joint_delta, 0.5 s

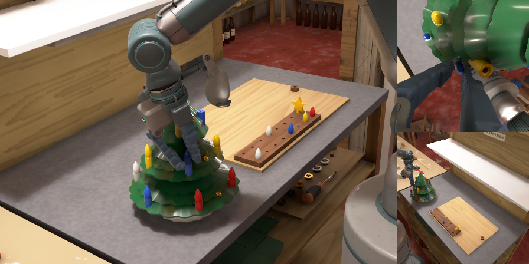R joints -52 20 104 -8 70 -114, 330 339 161, -4 -26 -96, -17 -95 26, 20. Torso joints 163. Camera -447 891 690, 72 -53 -45, -61 -79 -6

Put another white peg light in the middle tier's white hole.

R505456469502570494499
